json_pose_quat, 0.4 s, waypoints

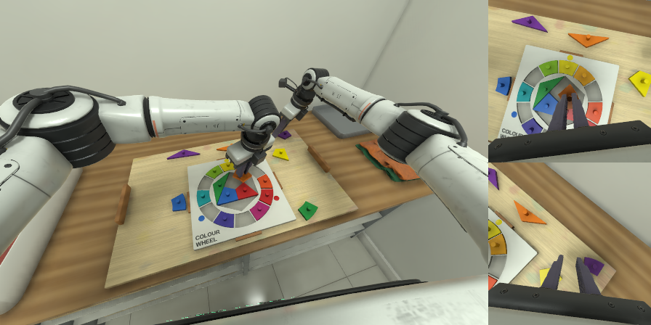R 698 -237 81, 26 23 -94, 67 -75 0, 32. L 493 -53 90, 22 14 -96, 51 -86 -1, 12. Base. Camera 148 -11 523, 66 -9 -74, -14 -99 0
{"right": {"position": [0.698, -0.237, 0.081], "rotation": [0.062, -0.920, -0.350, -0.166], "gripper": 0.032}, "left": {"position": [0.493, -0.053, 0.090], "rotation": [0.040, -0.956, -0.260, -0.128], "gripper": 0.012}, "base": [0.000, 0.000, 0.000]}

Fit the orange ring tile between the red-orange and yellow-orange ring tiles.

{"right": {"position": [0.732, -0.281, 0.075], "rotation": [0.011, -0.972, -0.052, -0.229]}, "left": {"position": [0.531, -0.110, 0.072], "rotation": [0.024, -0.975, -0.175, -0.136], "gripper": 0.000}}
